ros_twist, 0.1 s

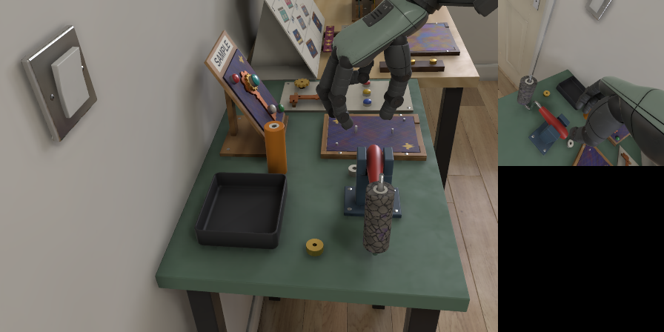R 608 -90 166, 1 -1 -100, 98 18 1, 43, tips 19 25 149, 31 87 150, 8 87 150, -13 48 79. Base. Camera 688 538 530, 13 -80 -58, -99 -9 -10

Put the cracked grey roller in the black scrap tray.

twist: {linear: {x: -0.007, y: 0.208, z: 0.062}, angular: {x: 0.00, y: 0.00, z: 0.00}}
gripper: {position: 0.043}
thumb: {thumb_x: 0.000, thumb_y: 0.000, thumb_z: 0.000}
index: {index_x: 0.000, index_y: 0.000, index_z: 0.000}
middle: {middle_x: 0.000, middle_y: 0.000, middle_z: 0.000}
ring: {ring_x: 0.000, ring_y: 0.000, ring_z: 0.000}
cmd_vel: {linear: {x: 0.000, y: 0.000}, angular: {z: 0.00}}
